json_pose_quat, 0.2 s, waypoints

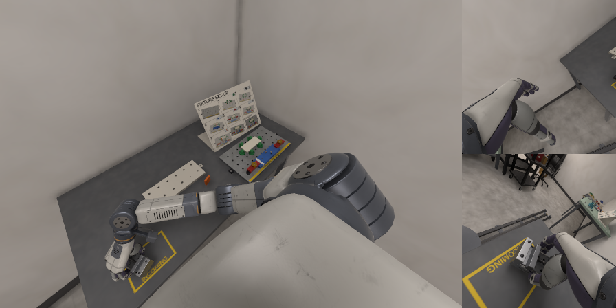R 389 147 47, 0 0 -100, -38 93 0, 46, tips 15 17 124, 23 77 126, 6 78 125, -10 42 56, -22 42 51. L 333 511 484, 0 0 -100, -100 0 0, 96, tips 15 12 123, 21 -106 124, 4 -106 125, -13 -107 122, -28 -104 102. Base. Head -45 50. Camera 106 -54 720, 45 -45 -77, -71 -71 0
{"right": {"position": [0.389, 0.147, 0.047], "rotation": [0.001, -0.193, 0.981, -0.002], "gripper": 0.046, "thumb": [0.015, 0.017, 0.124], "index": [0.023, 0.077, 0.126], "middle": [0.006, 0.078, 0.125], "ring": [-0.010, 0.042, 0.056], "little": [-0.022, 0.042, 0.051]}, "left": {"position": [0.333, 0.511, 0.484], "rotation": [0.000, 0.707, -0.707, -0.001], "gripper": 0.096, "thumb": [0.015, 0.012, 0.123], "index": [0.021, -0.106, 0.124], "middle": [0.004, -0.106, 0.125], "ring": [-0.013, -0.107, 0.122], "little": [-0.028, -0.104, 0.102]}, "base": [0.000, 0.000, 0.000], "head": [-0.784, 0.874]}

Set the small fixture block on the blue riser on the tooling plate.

{"right": {"position": [0.395, 0.116, 0.080], "rotation": [0.001, -0.154, 0.988, -0.002], "gripper": 0.031, "thumb": [0.018, 0.051, 0.114], "index": [0.022, 0.057, 0.121], "middle": [0.005, 0.060, 0.120], "ring": [-0.010, 0.044, 0.055]}, "left": {"position": [0.332, 0.511, 0.484]}, "base": [0.000, 0.000, 0.001], "head": [-0.781, 0.874]}
